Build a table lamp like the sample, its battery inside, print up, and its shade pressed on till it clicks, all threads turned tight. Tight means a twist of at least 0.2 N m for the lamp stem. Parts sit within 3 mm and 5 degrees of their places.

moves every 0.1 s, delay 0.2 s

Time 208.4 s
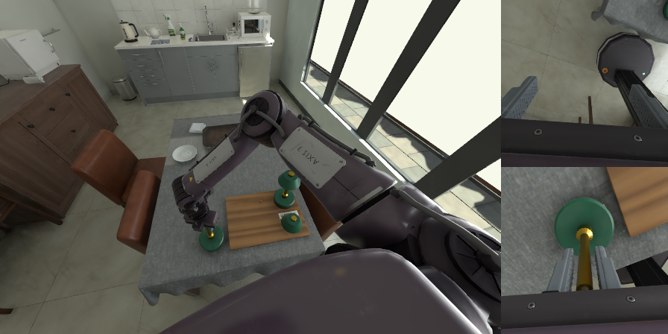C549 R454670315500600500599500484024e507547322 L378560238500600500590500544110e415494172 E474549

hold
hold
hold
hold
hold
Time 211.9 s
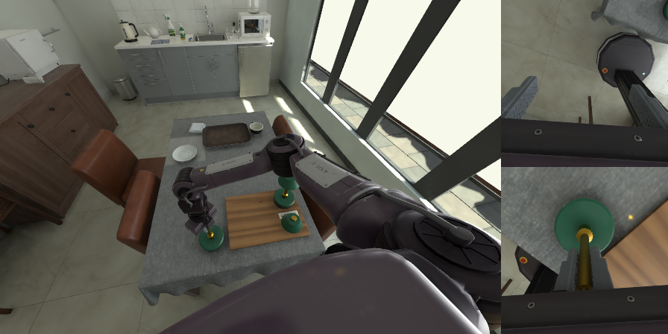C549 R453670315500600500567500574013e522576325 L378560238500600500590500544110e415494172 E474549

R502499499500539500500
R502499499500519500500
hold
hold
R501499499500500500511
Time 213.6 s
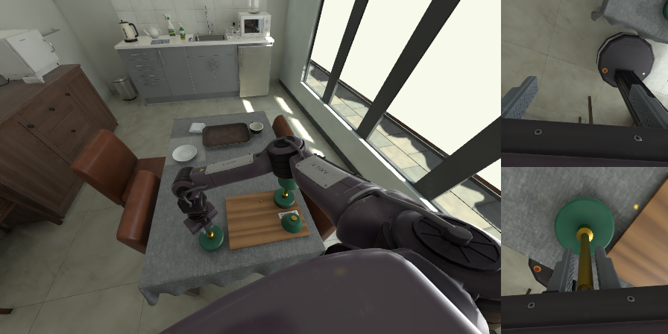C549 R453670314500600500551500586024e521574325 L378560238500600500590500544110e415494172 E474549

R502499500500446500500
R502499499500446500500e492483501
R501499499500445500500
R501499499500445500500
R502499499500446500500e492483499
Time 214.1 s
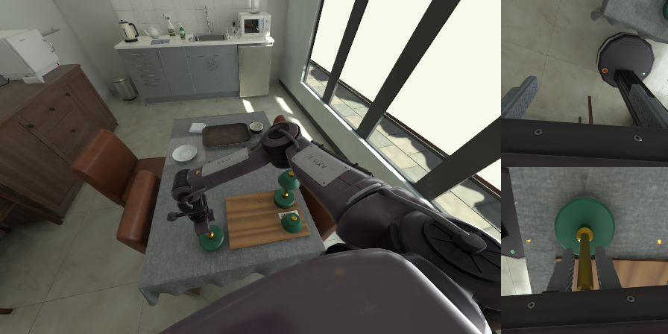C549 R453669314500600500460500592024e518567326 L378560238500600500590500544110e415494172 E474549

R502499499500446500500
R502499500500445500500
R502500500500445500500e489483496
R502499499500445500500
R502499499500446500500
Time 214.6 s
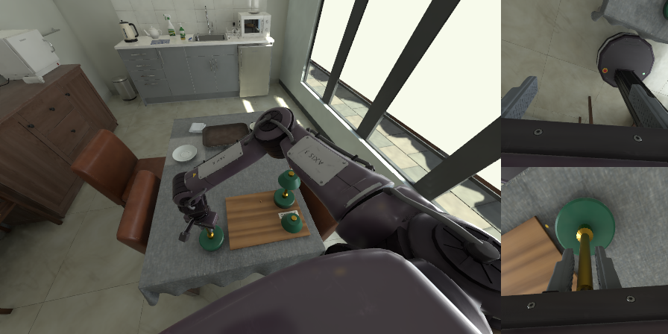C549 R453669314500600500400500501024e512556325 L378560238500600500590500544110e415494172 E474549

R501499500499446500500e492490497
R501499500499445500500e496496498
R502499501500446501500e498498499 Le499499503
R502500500500445501500e498498499
R501499500500445500500e498501499
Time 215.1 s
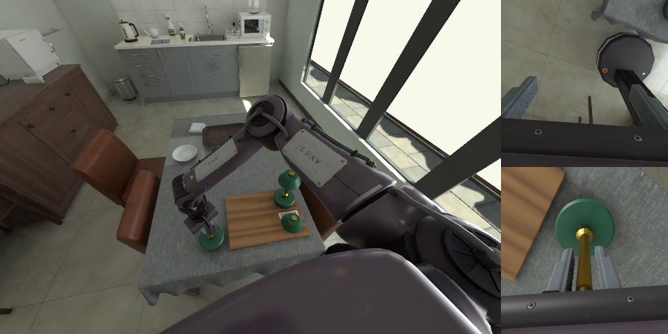C549 R454669315500600500440500420024e509550324 L378560238500600500590500544110e415494172 E474549

R501500499500446500500e499504499
R501500499500446500500e500503501
R501498501500445500500e498499499
R502499500500445500500e498499499
R501499500500445500500e498500500
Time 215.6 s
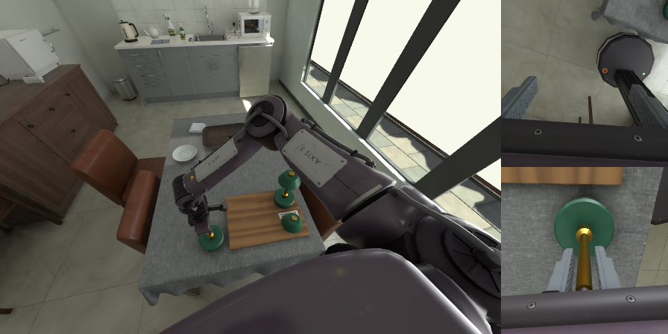C549 R454669315500600500548500412024e509550323 L378560238500600500590500544110e415494172 E474549

R501500499500445500500
R501499499500450500500
R501499499500469500500
R501499500500489500500
hold
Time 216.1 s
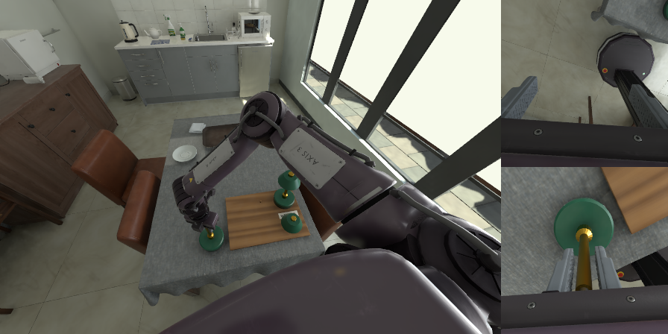C549 R454670315500600501598500479024e507548322 L378560238500600500590500544110e415494172 E474549

R502499500500500500476
hold
hold
hold
hold
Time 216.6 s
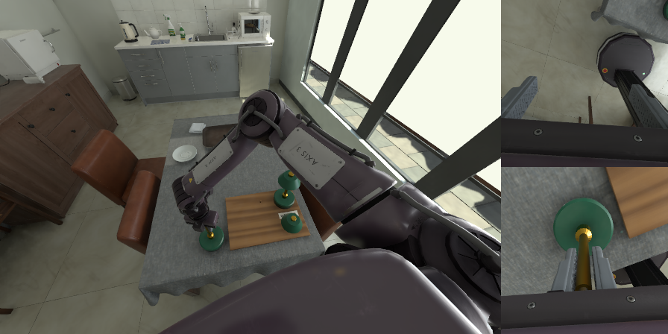C549 R453670315500600500599500484014e506547321 L378560238500600500590500544110e415494172 E474549

hold
R501500500500504500500
R501500500500522500500
R501500499500541500500
R502500499500549500500
R502500499500551500500
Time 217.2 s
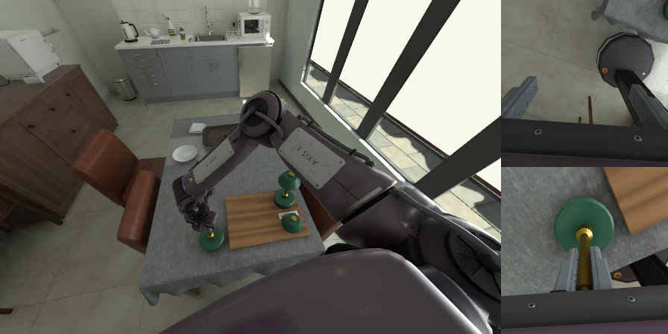C549 R453670315500600500595500470013e507548322 L378560238500600500590500544110e415494172 E474549

R501500499500551500500
R501500499500551500500
R502500499500551500500
R501500499500551500500
R501500499500551500500
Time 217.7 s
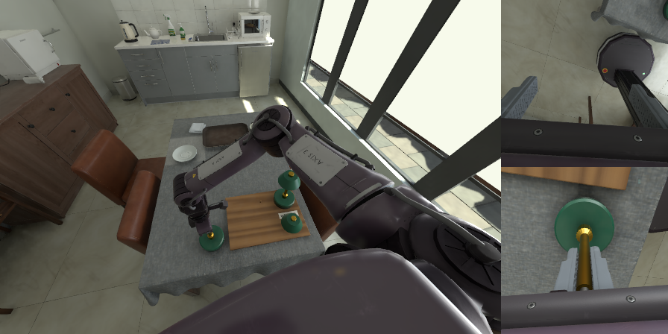C549 R454670315500600500521500402013e514559326 L378560238500600500590500544110e415494172 E474549

R501500499500551501500
R501500499500551500500
R501500499500551500500
R501500499500551501500
R501500499500551500500
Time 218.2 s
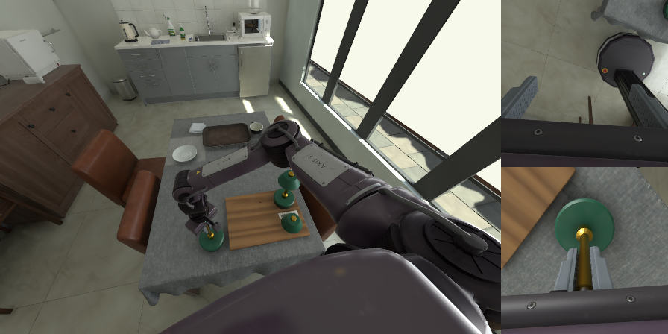C549 R454670314500600500431500428013e519569326 L378560238500600500590500544110e415494172 E474549

R501500499500551500500
R501500499500551500500
R501500499500551500500e500505499
R501500499501551500500e498500500
R501500499501551500500e497497500
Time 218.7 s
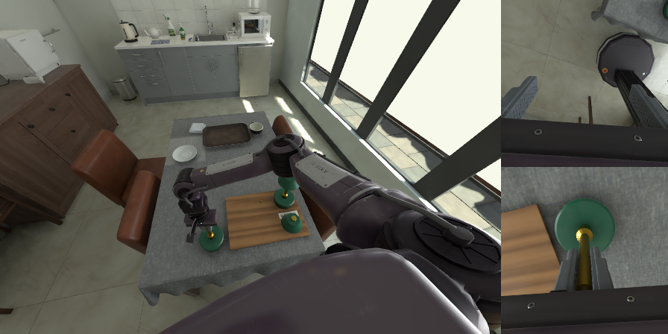C549 R453670314500600500400500507013e522576325 L378560238500600500590500544110e415494172 E474549

R501500500500551500500
R501500499501551500500e498500499
R501500499501551500500e497499499
R501500500500551500500e496499499
R501500500500551500500e498501499
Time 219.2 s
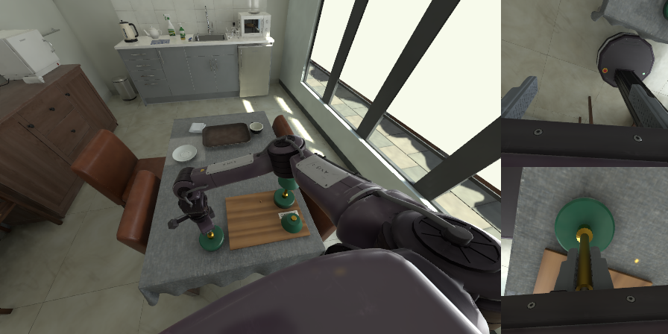C549 R453670314500600500458500591013e521575325 L378560238500600500590500544110e415494172 E474549

R501500500500551500500e497500499
R501500500500551500500e497499499
R501500500500551500500e497500499
R501500500500551500500
R501500500500551500500
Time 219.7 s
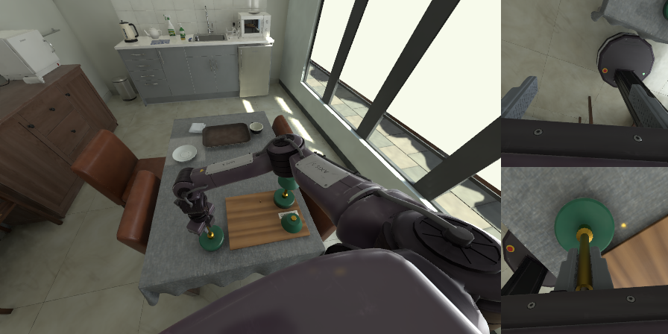C549 R453670315500600500551500586013e521575325 L378560238500600500590500544110e415494172 E474549

R501500500500548500500
R501500499500530500500
hold
hold
R501499499500500500500
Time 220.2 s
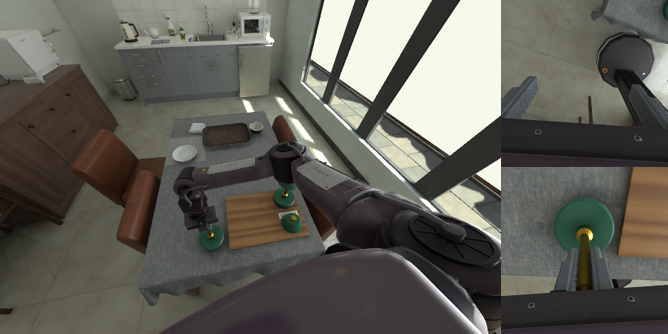C549 R453670315500600500596500528013e523580324 L378560238500600500590500544110e415494172 E474549

hold
hold
R501499499500500500510
hold
hold
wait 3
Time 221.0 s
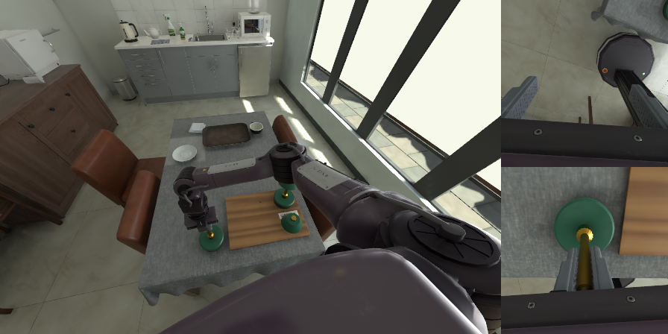C549 R453670314500600500596500527023e523580324 L378560238500600500590500544110e415494172 E474549

R502500500500496500500
R502500500500477500500e495491502
R501499500500456500500
R500499499500447500500
R501499499500446500500
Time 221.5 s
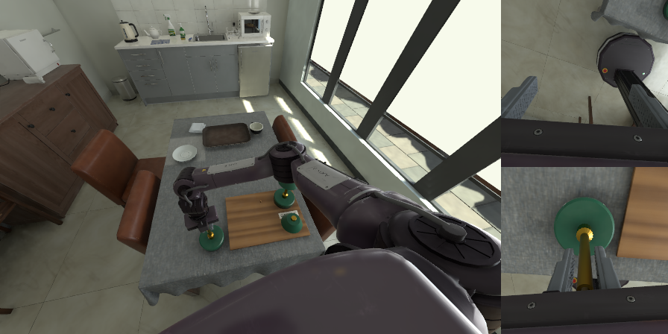C549 R453670315500600500587500550023e522577325 L378560238500600500590500544110e415494172 E474549

R501499499500446500500e494483503
R502500499500446500500
R502499500500445500500
R502499499500445500500
R501499499500446500500e491483500
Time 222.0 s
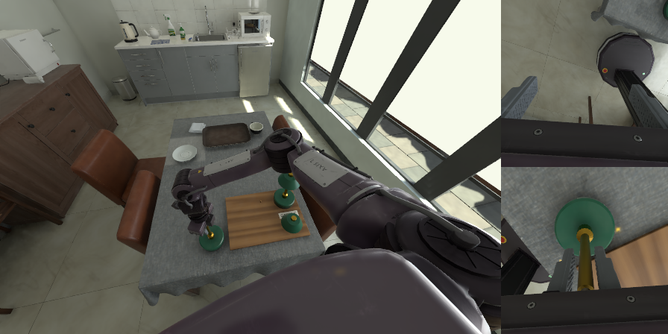C549 R453670314500600500512500599023e519570326 L378560238500600500590500544110e415494172 E474549

R501499499500446500500
R502499500500445500500
R502499499500445500500e491483498
R502499500500446500500
R502499500500446500500e489483496
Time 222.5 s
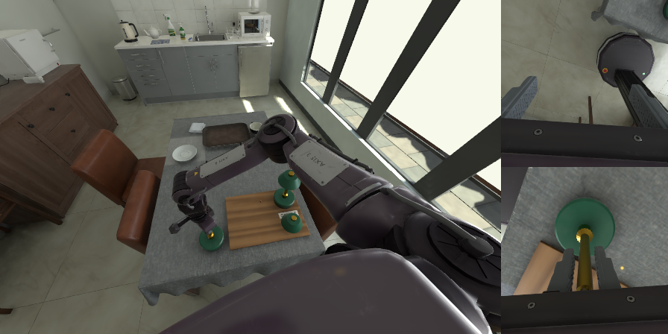C549 R453670314500600500414500551023e514559326 L378560238500600500590500544110e415494172 E474549

R502500499500445500500
R501500499500446501500e488482495
R501499500500446501500e492489496 Le498500501
R502498500500446500500e498498499
R502499500500445500500e500502500
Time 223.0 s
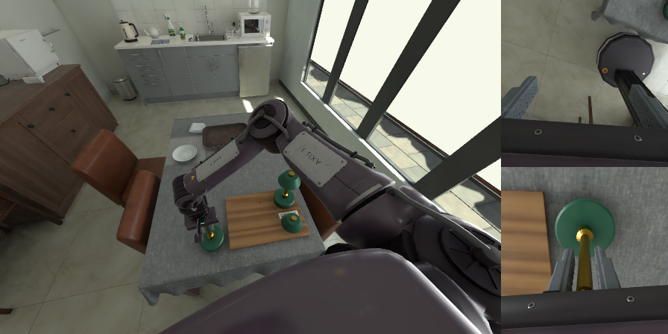C549 R454670314500600500408500462023e510552324 L378560238500600500590500544110e415494172 E474549

R502500501500446500500e498500499
R502500500500446500500e498500499
R501499499500445500500e498500500
R501499499500445500500e500503500
R501499500500445500500e499503499
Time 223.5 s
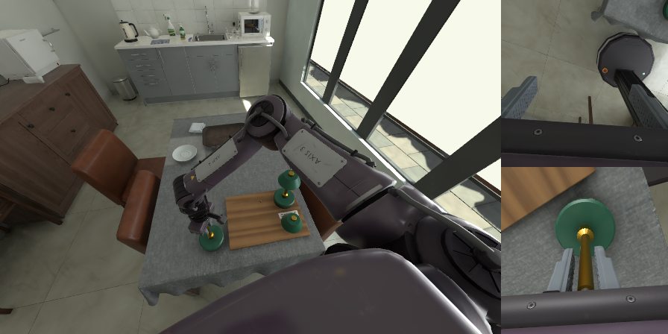C549 R454670315500600500496500400023e509550323 L378560238500600500590500544110e415493172 E474549

R501499500500445500500e498500499
R500499500500446500500e497499499
R501500500500446500500e498501499
R501499500500449500500
R501499499500468500500
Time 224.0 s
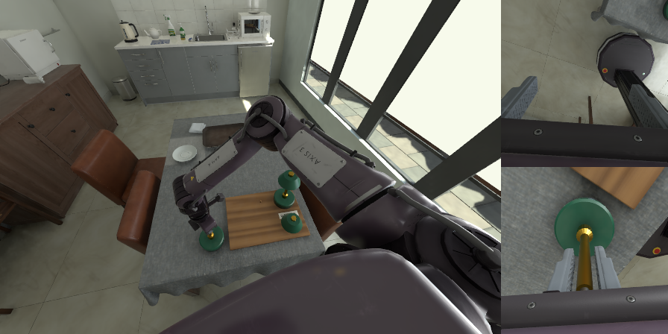C549 R453670315500600500584500446023e509550323 L378560238500600500590500544110e415493172 E474549

R501500499500489500500e499501500
hold
R502499500500500500477
hold
hold
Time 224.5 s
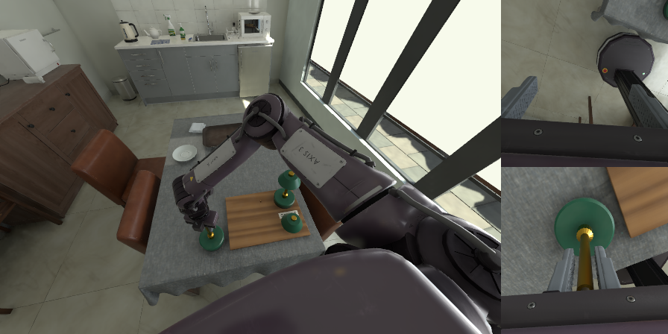C549 R453670315500600500598500482023e508549323 L378560238500600500590500544110e415494172 E474549

hold
hold
hold
R501500499500504500500
R501500499500522500500
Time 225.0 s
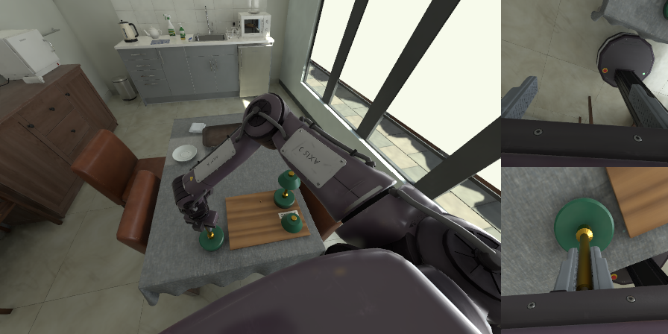C549 R453670315500600500598500483014e508549323 L378560238500600500590500544110e415494172 E474549

R501500499500541500500
R501500499500550500500
R502500499500551500500
R502500499500551500500
R501500499500551500500
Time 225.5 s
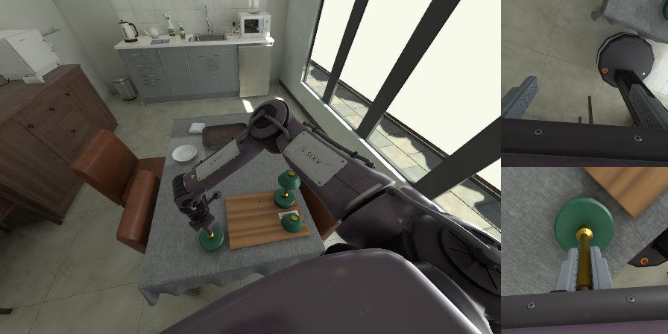C549 R453670315500600500577500436013e511554324 L378560238500600500590500544110e415494172 E474549

R501500499500551500500
R501500499500551500500
R501500499500551501500
R501500499500551501500
R501500499500551500500
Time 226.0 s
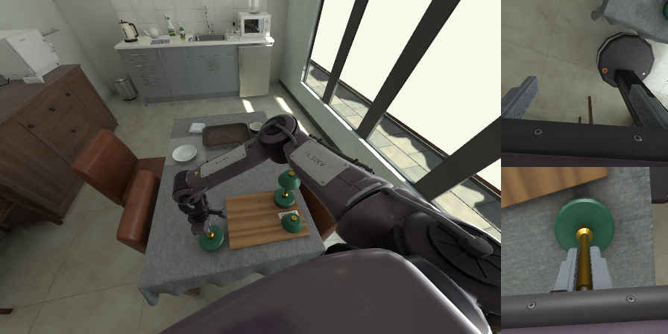C549 R453670314500600500481500402013e517565326 L378560238500600500590500544110e415494172 E474549

R501500499500551500500
R501500499500551500500e504512498
R501500499500551500500
R501500499501551500500
R501500499501551500500e501509497
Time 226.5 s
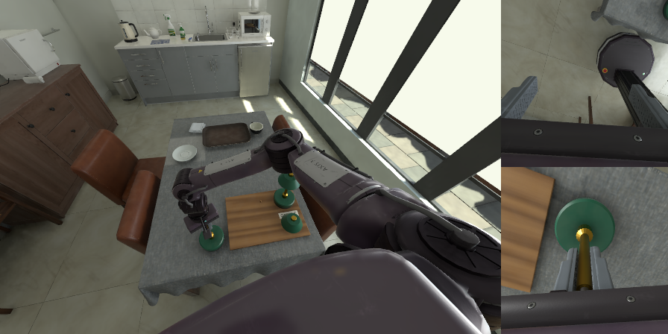C549 R453670314500600500408500461013e521573325 L378560238500600500590500544110e415494172 E474549

R501500499501551500500e500501499
R501500499501551500500e497497500
R501500499501551500500
R501500500501551500500e498501499
R501500500500551500500e497498499
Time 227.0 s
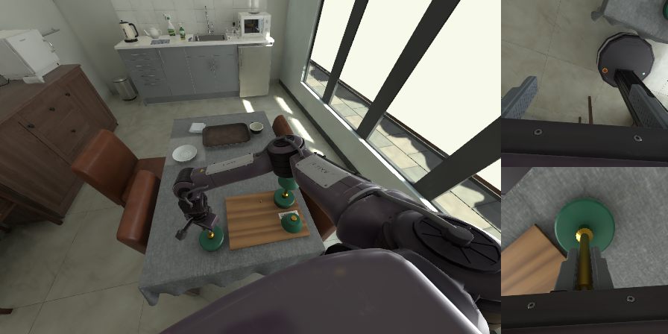C549 R453670314500600500411500546013e521575325 L378560238500600500590500544110e415494172 E474549

R501500499501551500500e496498499
R501500500501551500500e498501499
R501500500500551500500e498501499
R501500500500551500500e497499499
R501500500500551500500e497500499
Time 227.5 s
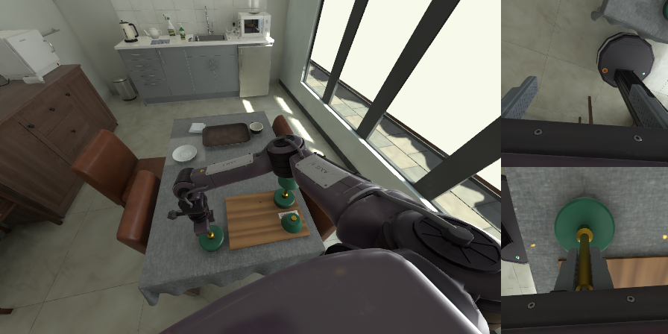C549 R453670315500600500497500600013e522575325 L378560238500600500590500544110e415494172 E474549

R501500500500551500500
R501500500500552500500
R501500500500552500500
R501500500500547500500e500510496
R501500499500529500500
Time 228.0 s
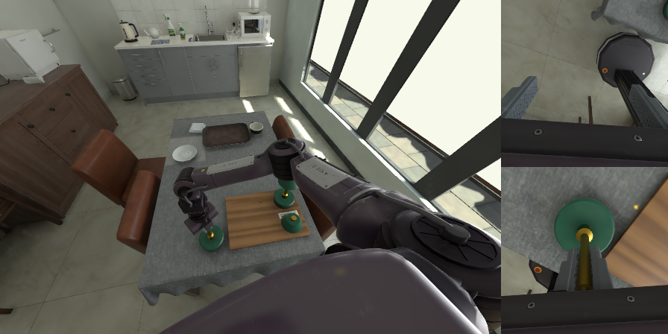C549 R453670315500600500581500559013e523580324 L378560238500600500590500544110e415494172 E474549

R501500499500510500500
R501500499500502500500
hold
R501500499500500500510
hold
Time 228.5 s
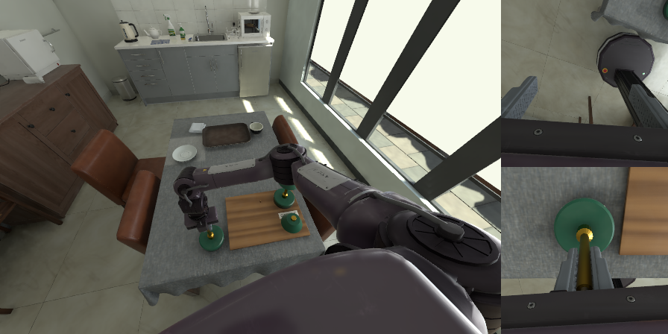C549 R453670315500600500597500526013e523581323 L378560238500600500590500544110e415494172 E474549

hold
hold
hold
hold
R502499500500496500500
R502499500500477500500
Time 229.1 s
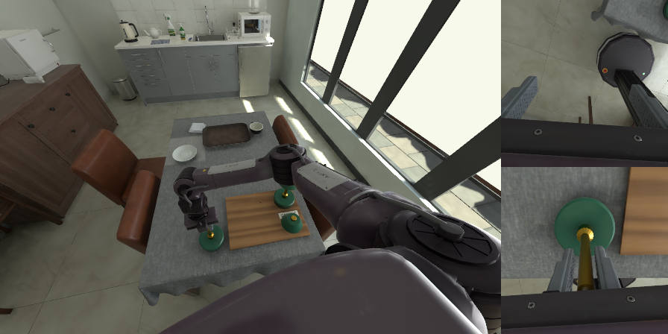C549 R453670315500600500597500526023e523581323 L378560238500600500590500544110e415494172 E474549

R501499500500458500500
R500499499500449500500
R501499499500447500500e492485503
R501499499500446500500
R501499499500447500500
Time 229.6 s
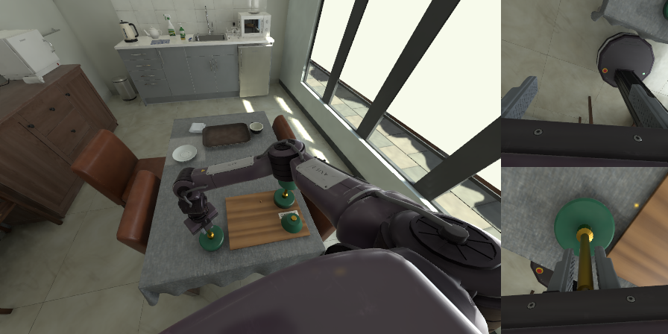C549 R453670314500600500554500584023e521576325 L378560238500600500590500544110e415494172 E474549

R502499499500447500500e493485502
R502499500500447500500
R501499500500447500500
R501499499500447500500e491484500
R502499499500447500500
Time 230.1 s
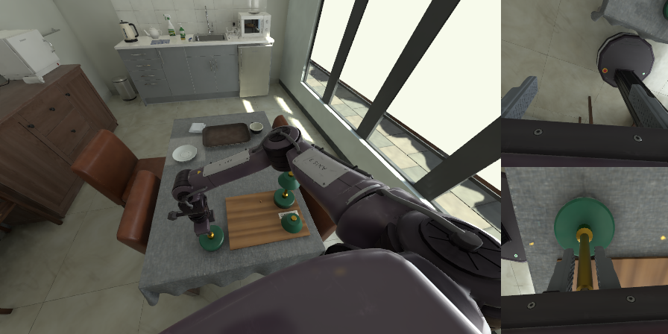C549 R453670314500600500457500590023e518568326 L378560238500600500590500544110e415494172 E474549

R502499500500447500500
R502499499500447500500e490483498
R502499499500447500500
R502499500500447500500
R501499500500447500500
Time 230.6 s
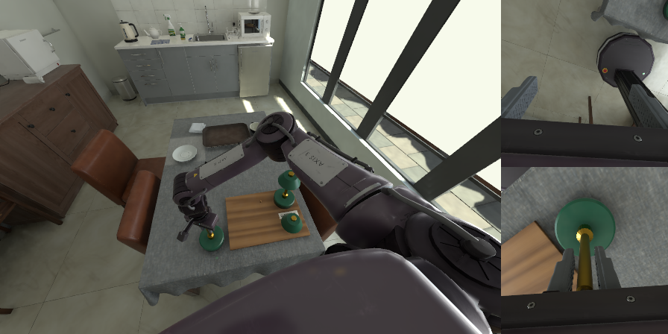C549 R453671314500600500401500511023e514559325 L378560238500600500590500544110e415494172 E474549

R501499500500447500500e487482494
R502500499500451500500
R502499500500469500500e495494498
hold
hold
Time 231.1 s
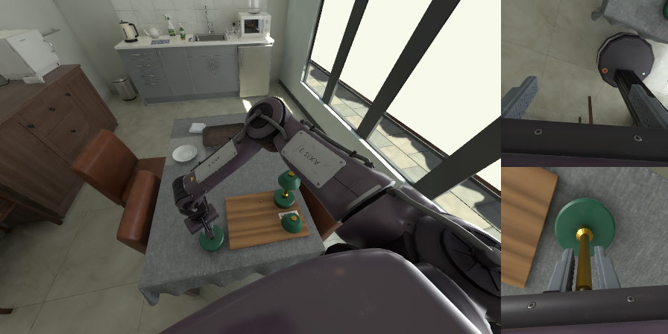C549 R454671314500600501426501433023e509551323 L378560238500600500590500544110e415494172 E474549

R501500500500500501476
R501500499
hold
hold
hold
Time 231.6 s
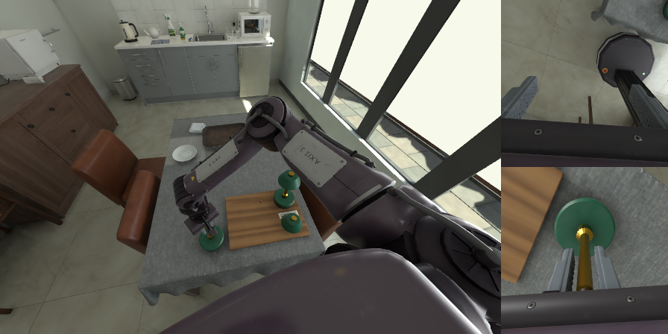C549 R454670314500600500429500430023e509551323 L378560238500600500590500544110e415494172 E474549

hold
R501499500500504500500
R501499499500522500500
R501499499500541500500
R501500499500549500500
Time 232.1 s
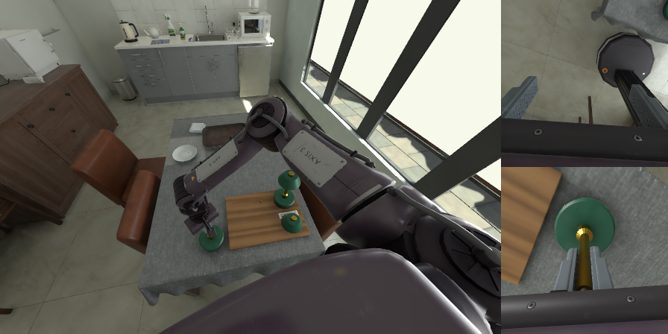C549 R454670314500600500419500441013e510553324 L378560238500600500590500544110e415494172 E474549

R501500499500551500500
R501500499500551500500e506516501
R501500500500551500500
R501500500500551500500
R501500500500551501500
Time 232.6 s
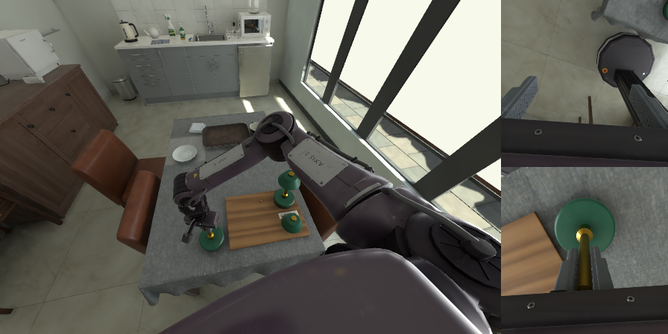C549 R453671314500600500403500523013e514561326 L378560238500600500590500544110e415494172 E474549

R501501500500551501500e504516499
R501501500500551501500
R501501500500551501500
R501501500500547501500
R501501499500530501500
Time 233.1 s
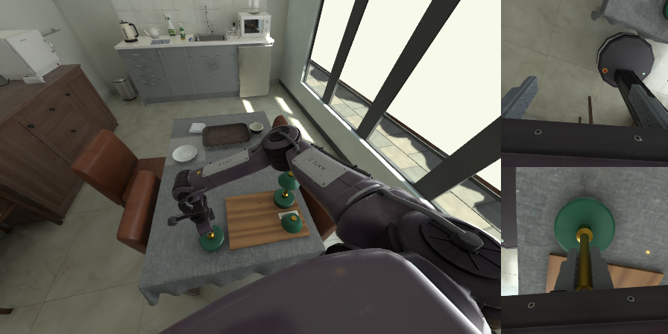C549 R453671315500600500473500596014e519571326 L378560238500600500590500544110e415494172 E474549

hold
hold
hold
R501501499500500500515
hold
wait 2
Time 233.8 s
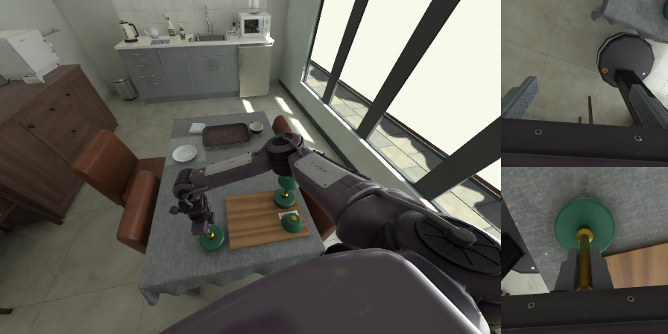C549 R453671315500600500499500600013e520574325 L378560238500600500590500544110e415494172 E474549

hold
hold
R508498500500500502516
R519497500500500506500e529497511
R530498500500500511500e551497514
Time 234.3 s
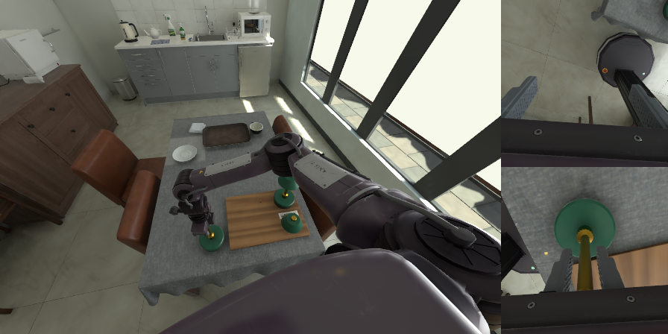C549 R453671314500600500499500600035e522574326 L378560238500600500590500544110e415494172 E474549

R538500500500500516500e570500511
R531504499500500519500
R514509498499500519500
R497514499499500519500
R485519499500500519500
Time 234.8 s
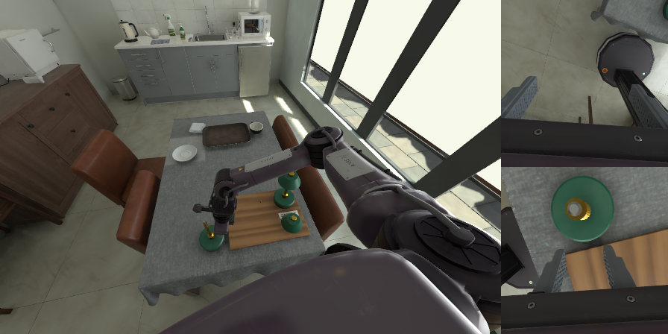C549 R467671314474597500499500600044e554574329 L378559238500600500590500543110e414494172 E474549

R479521500500500519500
R478521500500500519500
R481520500500500517500
R483517499501500512500e492516493
R485515499501500507500
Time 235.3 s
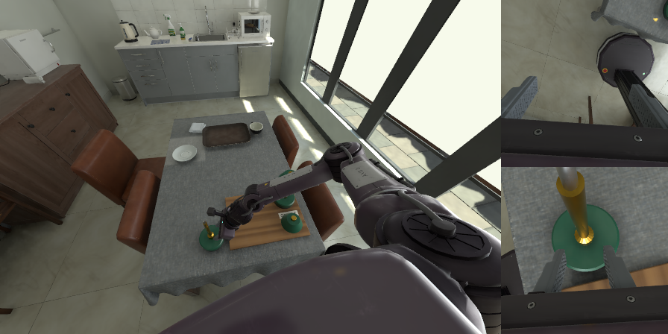C549 R459682315443582499499500600044e562585324 L378560238500600500590500544110e415494172 E474549

R486514499
R491511499
R496504499
hold
hold
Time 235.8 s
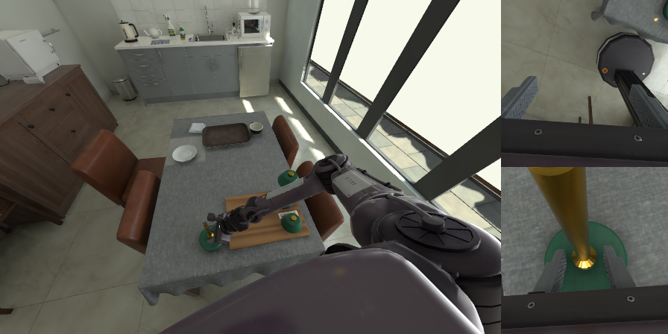C549 R452690314436577500499500600044e557590322 L378560238500600500590500544110e415494172 E474549

R501499499500500501460
R501499500500500500460
R501500500500500500460
hold
hold
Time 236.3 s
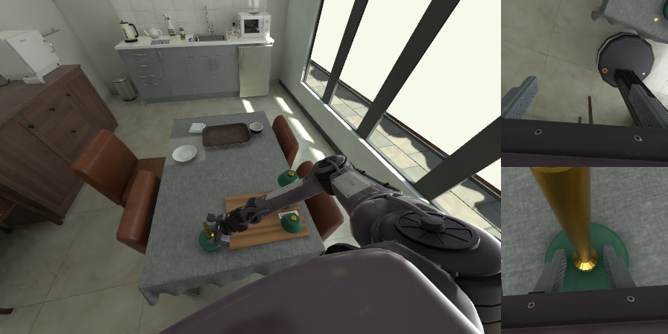C549 R452690315436577500499499600044e556590322 L378560238500600500590500544110e414494172 E474549

R502499499500500500465
hold
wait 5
R502501499
R502503499
R502504500500505500500
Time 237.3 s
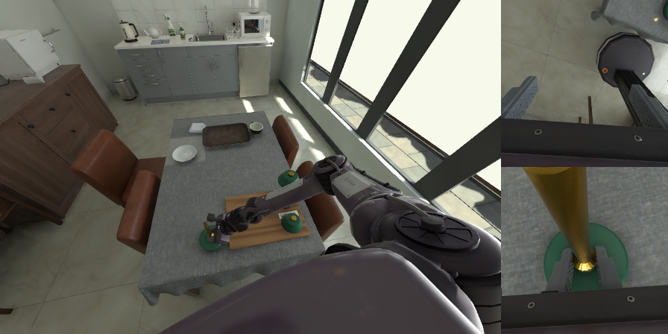C549 R452690315436577500499499600026e557591322 L378560238500600500590500544110e415494172 E474549

R502504500500511500500
R502504500500515500500
R502504500499515499500
R502504500499515499500
R502504500500516500500e498509494
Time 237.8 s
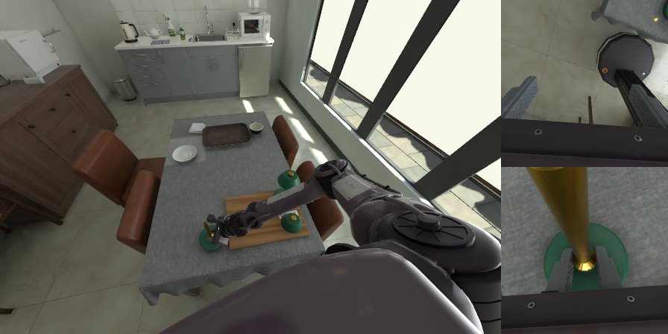C549 R451690315436576511516500599026e558594320 L378560239500600500590500544110e414494172 E474549

R502504500500516500500
R502504500499514499500
R502503500500509499500
hold
R502503499
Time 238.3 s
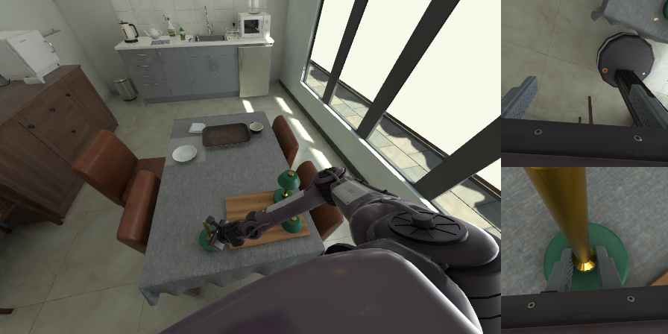C549 R451690316440576525538500593027e557597317 L378560239500600500590500544110e414494172 E474549

hold
R502503499499502500510
R502501499499501500506
R502499499500501499511
hold
hold
